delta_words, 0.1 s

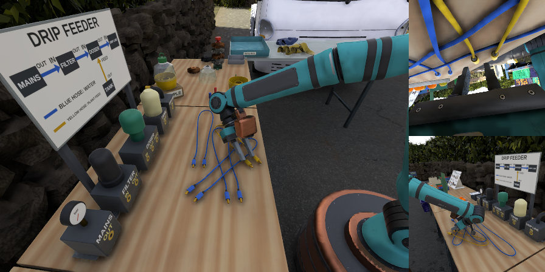R 139 493 472, 37 60 -71, 89 0 46, 30. Camera 1308, -2 64 77, 100 4 0

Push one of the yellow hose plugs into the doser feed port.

R right 3 down 17 near 6
